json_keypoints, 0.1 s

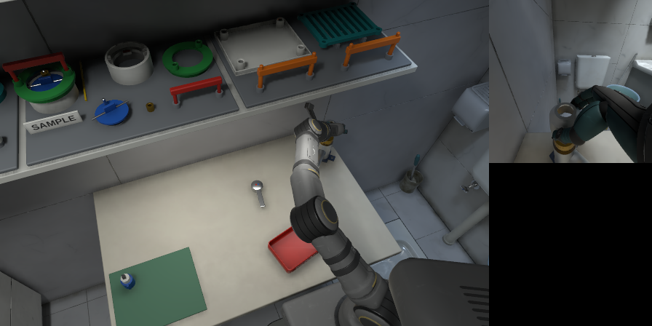R 625 -179 159, 62 -26 -74, -39 -92 0, 45, tips 14 11 105, 15 69 105, 2 68 105. Base. Camera -10 374 1053, 54 -21 -81, -34 -94 1
{"arm": {"points": [550.2, -148.6, 248.3, 637.1, -149.4, 159.5, 612.1, -209.3, 159.2], "thumb": [13.8, 10.8, 104.7], "index": [14.7, 68.7, 104.9], "middle": [1.7, 67.8, 104.9]}, "base": [0.0, 0.0, 0.000]}

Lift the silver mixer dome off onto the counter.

{"arm": {"points": [549.9, -149.5, 256.2, 634.0, -157.2, 167.4, 614.6, -203.5, 167.2], "thumb": [17.6, 56.4, 85.5], "index": [16.6, 35.6, 95.2], "middle": [3.3, 50.5, 100.0]}, "base": [0.1, -0.1, 0.000]}
